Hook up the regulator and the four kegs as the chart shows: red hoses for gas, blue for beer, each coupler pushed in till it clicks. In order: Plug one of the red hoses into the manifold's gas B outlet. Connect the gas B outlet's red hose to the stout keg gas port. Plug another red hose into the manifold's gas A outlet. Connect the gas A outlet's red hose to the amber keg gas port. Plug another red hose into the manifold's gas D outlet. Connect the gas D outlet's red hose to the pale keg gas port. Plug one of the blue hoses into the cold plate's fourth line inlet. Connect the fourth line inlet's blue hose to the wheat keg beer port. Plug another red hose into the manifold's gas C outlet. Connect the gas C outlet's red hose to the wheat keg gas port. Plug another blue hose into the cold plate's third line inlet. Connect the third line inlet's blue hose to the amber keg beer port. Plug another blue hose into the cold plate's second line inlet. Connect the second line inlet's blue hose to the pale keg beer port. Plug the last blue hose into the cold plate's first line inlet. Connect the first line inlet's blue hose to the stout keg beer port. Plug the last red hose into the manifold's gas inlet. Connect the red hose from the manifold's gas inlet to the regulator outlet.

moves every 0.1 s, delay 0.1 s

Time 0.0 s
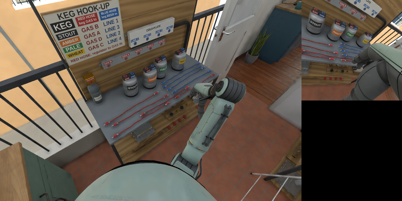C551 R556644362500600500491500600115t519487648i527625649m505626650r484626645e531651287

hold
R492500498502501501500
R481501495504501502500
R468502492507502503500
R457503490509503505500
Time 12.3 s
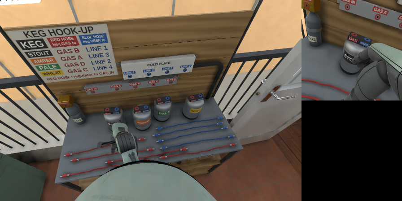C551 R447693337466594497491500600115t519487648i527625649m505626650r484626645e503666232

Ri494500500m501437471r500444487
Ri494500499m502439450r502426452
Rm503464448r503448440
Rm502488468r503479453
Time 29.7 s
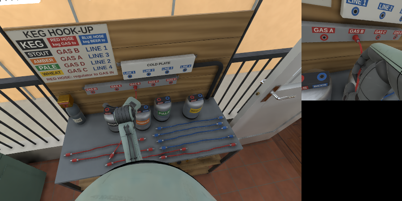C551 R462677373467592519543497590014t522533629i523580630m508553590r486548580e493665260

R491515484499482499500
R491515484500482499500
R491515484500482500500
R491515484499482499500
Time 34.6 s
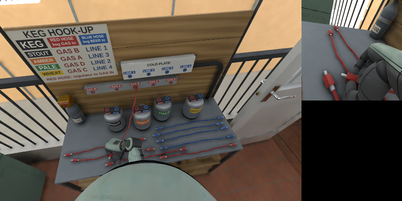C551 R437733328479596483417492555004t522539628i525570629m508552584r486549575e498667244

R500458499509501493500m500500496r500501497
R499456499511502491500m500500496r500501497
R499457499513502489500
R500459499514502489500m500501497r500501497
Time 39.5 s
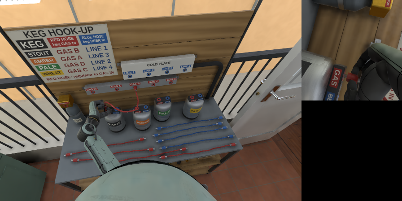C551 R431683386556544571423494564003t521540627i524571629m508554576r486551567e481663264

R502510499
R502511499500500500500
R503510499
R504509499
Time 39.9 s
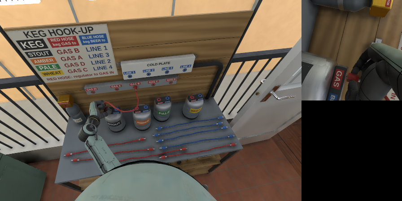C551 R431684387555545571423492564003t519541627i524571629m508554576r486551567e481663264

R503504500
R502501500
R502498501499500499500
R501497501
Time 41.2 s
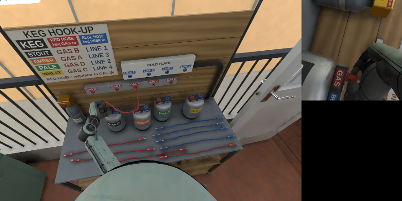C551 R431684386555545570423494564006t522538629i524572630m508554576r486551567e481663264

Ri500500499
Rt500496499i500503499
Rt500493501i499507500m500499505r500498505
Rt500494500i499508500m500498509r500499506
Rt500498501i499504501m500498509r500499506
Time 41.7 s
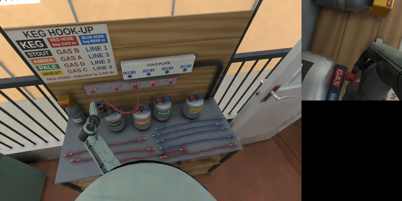C551 R431684386556545570423494564013t522533628i524578630m508553579r486550570e481663264

Rm500500507r500499507
Rm500501505r500499506
Rt501501500r500499505
Rm500500503
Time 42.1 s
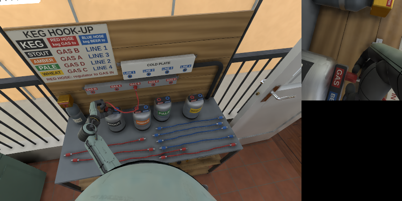C551 R431684386555545570423494564015t522532629i523580630m508552588r486549578e481663264

R497499498
R491496490m499500503
R486492481m499500501
R485487474
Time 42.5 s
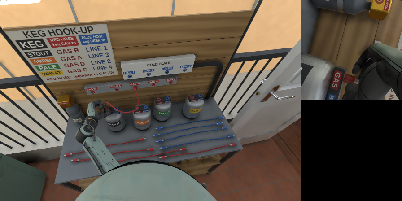C551 R428682383555545570423494564014t522533629i523580630m508552591r486548579e480663263

R485481470500501501500m500500499
R485478467498502503500
R485481469496503506500
R484493475494504510500
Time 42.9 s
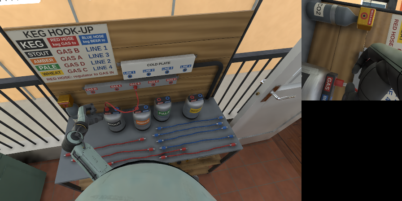C551 R422674369555548569424493565014t522533629i523580630m508552590r486548579e480664259

R484504482492505514500
R486510488492506515500
R487513490492506515500
R487514490491506515500
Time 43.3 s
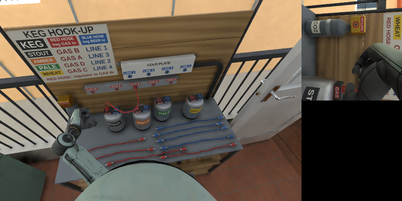C551 R415677361548566559432485572014t522533629i523580630m508552590r486548579e478663259

R487513490491505515500
R487512490492505515500
R488513490492506515500
R488513490492505516500
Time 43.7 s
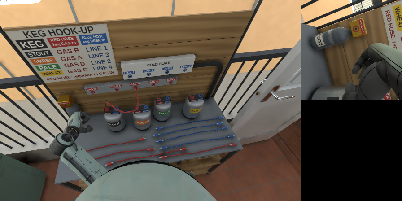C551 R408684356535582545443480580014t522533629i523580630m508552590r486548579e477663259

R488513490492505516500
R488513490491505515500
R488513490491505515500
R488513490492505515500
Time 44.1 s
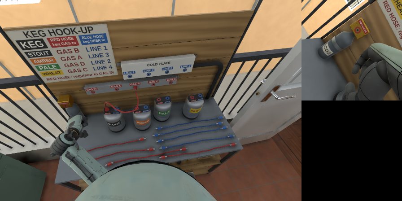C551 R402690351517593531454479587014t522533629i523580630m508552590r486548579e477663259

R487514490492505515500
R488514490492506515500
R488513490492506516500
R487513490492505516500
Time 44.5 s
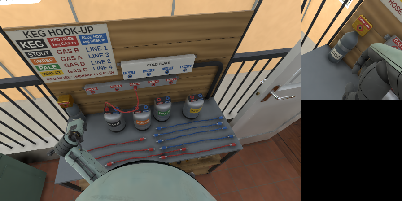C551 R396696346497598519467481593014t522533629i523580630m508552590r486548579e479664258

R487514490492505515500
R487515489492505515500
R486515488492505516500
R485516487492505516500
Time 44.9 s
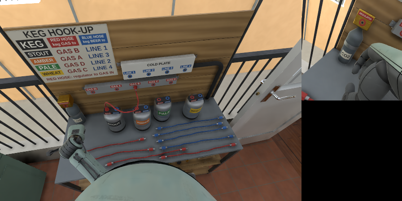C551 R389703340475596508479487597014t522533629i523580630m508552590r486548579e481664256

R483519486492505515500
R481522485492505515500
R481526485492505514500
R485532487494504512500
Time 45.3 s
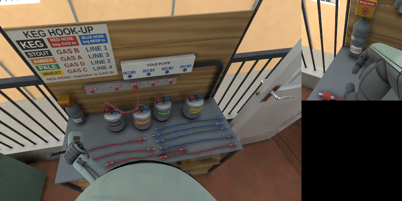C551 R379712333454589499489495599014t522533629i523580630m508552590r486548579e483665255

R489534491496503509500
R495529495
R498520498
R500510500500500500500
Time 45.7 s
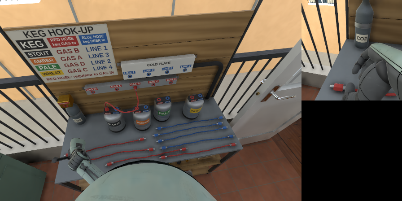C551 R375725330445583496493500600014t522533629i523580630m508552590r486548579e483665254

hold
hold
R493506499500501500500
R485512498
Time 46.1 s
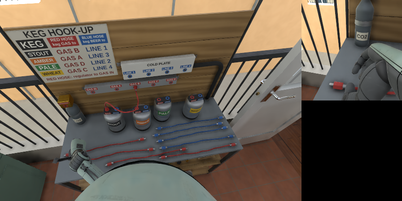C551 R375727330444583496493500600014t522533629i523580630m508552590r486548579e482665255

R481515497500501500500
R482516497500501500500
R488515498
R494514499500501500500
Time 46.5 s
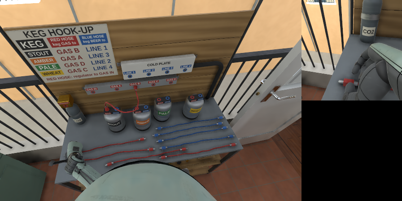C551 R367734329444583497494500600014t522533629i523580630m508552590r486548579e476663258

R498512500
R500511500
R500506500
hold
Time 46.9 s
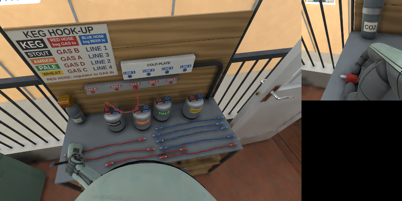C551 R366738329444583497495500600013t522533629i523580630m508552590r486548578e472662259

Rr500500502
hold
Rt500501500i500498500
R500504500t500505500i501495500
Rr500500501
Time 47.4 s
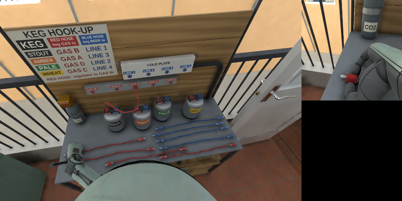C551 R366738329445583498495500600013t523534629i523579631m508552589r486548579e471662260

Ri501495500
Ri500495500
Rt500498499i500498499
Rt500504497i501493497m500500497r500501499
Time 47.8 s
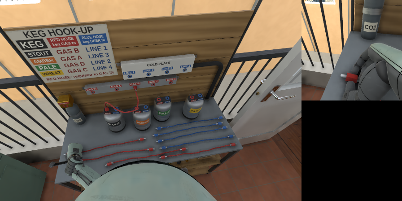C551 R366738329445583498495500600007t522537629i524574631m508552589r487548578e471662260

Rt501510495i502489494m500500496r500500497
Rt501512495i502488495r500500497
R501504499t501512495i502489495m500500496r500500497
R501505499m500500496r500500497
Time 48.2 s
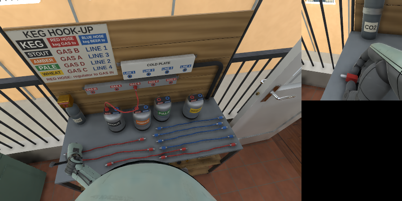C551 R366738329445583497495500600005t522538628i524572630m508552585r486548576e471662260

Ri502489495r500500497
R501505498t501512495m501500496r500501497
hold
Ri502488495m500500496r500501497
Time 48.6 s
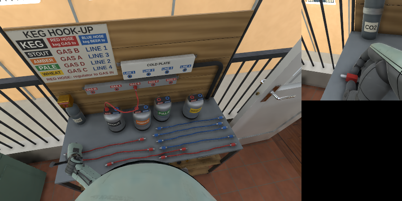C551 R365738329445583498495499600005t523538628i524572630m508552581r486549572e471662260

hold
R502502498m500501497r500501497
R502490499
R502476500500501500500t501512495m500502499r500501498
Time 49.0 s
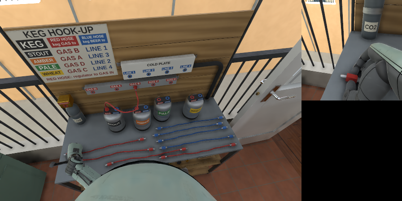C551 R366738329445583497495500600005t523538628i524572630m508553577r486551569e472662259

R505461502501501499500
R510455504502502497500
R512452507502503495500
R513451507502504494500
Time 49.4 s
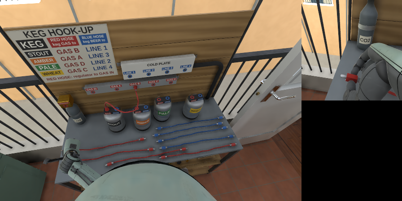C551 R369721330447585501498498600006t522538628i524572630m508554576r486551568e477664257

R514450507503504494500
R515449507503504494500
R515449508503505494500
R514449508504506494500
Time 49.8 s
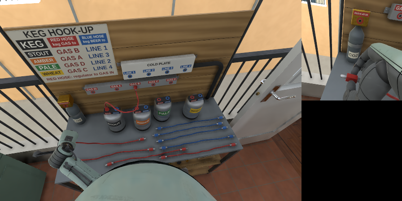C551 R376699334455589507504494600006t522538628i524572631m508554576r486551568e478664256

R513450508505507494500
R513450507506508494500
R514450507506509494500
R514450507507510495500
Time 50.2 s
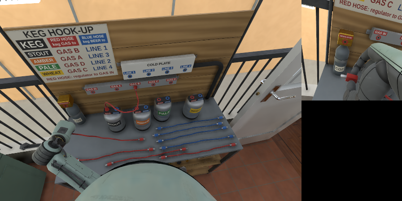C551 R383676337464591520514485598006t522538628i524572631m508554576r486551568e474663257

R514450507508511495500
R513450507509512495500
R513451508510513495500
R513451508511514495500
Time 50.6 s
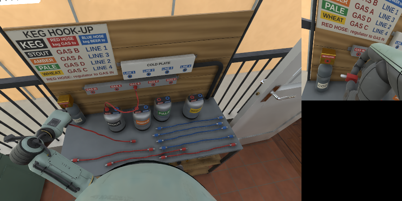C551 R389654341474589537529471591006t522538628i524572631m508554576r486551568e466660260

R513450507511515495500
R514452508510515495500
R518463510509515496500
R524477512508516496500
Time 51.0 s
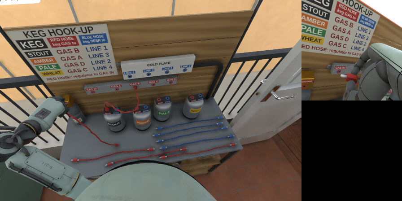C551 R396633346490583554546456577006t522538628i524572631m508554576r486551568e455655263

R531500515505517497500
R537519518502517500500
R540523522501517503500
R541519525501515505500
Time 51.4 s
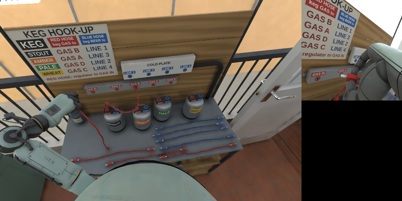C551 R412635353505580560563451561006t522538628i524572631m508554576r486551568e455654265

R541513529501513508500
R541508532502512510500
R540504533503511511500
R538503535502510512500
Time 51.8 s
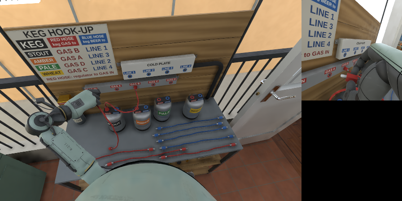C551 R430640367506580560579459545006t522538628i524572631m508554576r486551568e461656271

R533503537500510511500
R527503539498510510500
R519504541496509508500
R512507541494508506500
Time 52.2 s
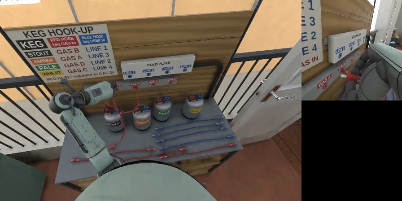C551 R443642384502581558591474533006t522538628i524572631m508554576r486551568e464653281

R507517533494508505500
R505527523494508503500
R502532512494507501500
R501534505494507499500
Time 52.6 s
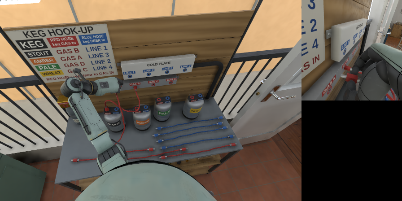C551 R447652396504587550596482523006t522538628i524572631m508554576r486551568e462646293

R500536503495506499500
R499535502495506499500
R500528502496505500500
R500520502497503500500
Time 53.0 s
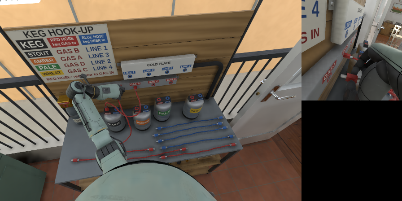C551 R447667397510590542597482514006t522538628i524572631m508554576r486551568e461644296

R500511500
R500503499
hold
hold
